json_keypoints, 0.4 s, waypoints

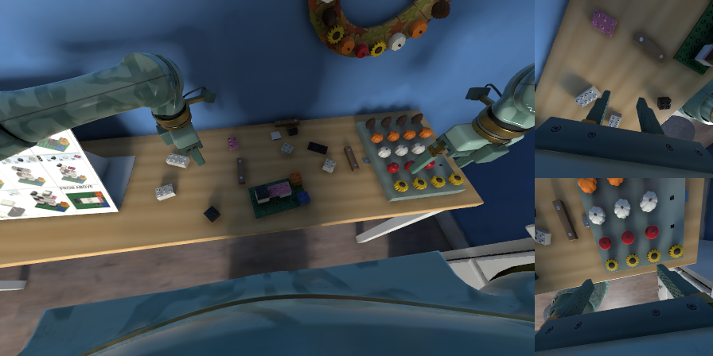R 354 -445 140, 0 0 -100, 0 -100 0, 110. L 484 137 114, 0 -1 -100, -93 -37 1, 47. Base. Camera 166 -9 529, 47 -6 -88, -13 -99 0
{"right": {"points": [354.1, -445.1, 259.7, 354.3, -380.4, 139.5, 354.5, -510.4, 139.9]}, "left": {"points": [484.0, 138.8, 234.1, 453.0, 124.6, 114.3, 514.7, 149.4, 113.9]}, "base": [0.0, 0.0, 0.000]}

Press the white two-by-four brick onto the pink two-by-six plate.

{"right": {"points": [354.1, -445.0, 259.7, 354.2, -380.5, 139.4, 354.4, -510.5, 139.9]}, "left": {"points": [523.8, 195.6, 220.9, 491.2, 197.3, 100.7, 557.4, 190.9, 101.1]}}
